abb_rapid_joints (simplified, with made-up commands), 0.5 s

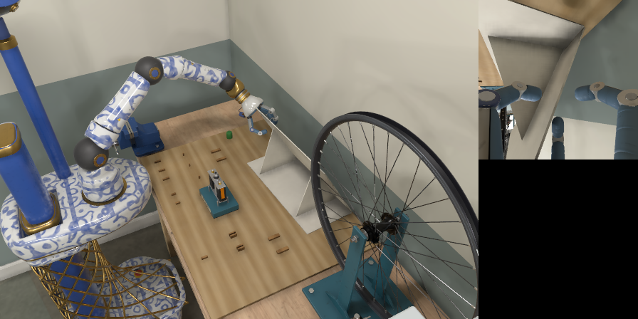R joints -22 50 -16 73 -51 50 51, 727 -40 161, 44 -66 -61, 86 11 50, 50, tips 0 -33 134, 29 16 134, -29 16 134. Torso joints 582. Base. Camera 87 -1176 1140, 30 69 -66, 90 -43 -4
MoveAbsJ [-22.0,50.0,-15.8,73.3,-51.1,49.6,50.9], v10, fine, tool0;
g_MoveTo 50.0;
Set_thumb [0.0,-32.9,133.8];
Set_index [28.7,16.5,133.8];
Set_middle [-28.8,16.0,133.6];
Set_torso [582.3];
Set_base [0.0,0.0,0.0];

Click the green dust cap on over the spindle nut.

MoveAbsJ [-20.5,49.2,-12.2,69.2,-46.7,53.6,45.2], v40, fine, tool0;
g_MoveTo 40.2;
Set_thumb [0.0,-27.9,132.8];
Set_index [24.7,14.5,132.8];
Set_middle [-23.8,14.0,132.6];
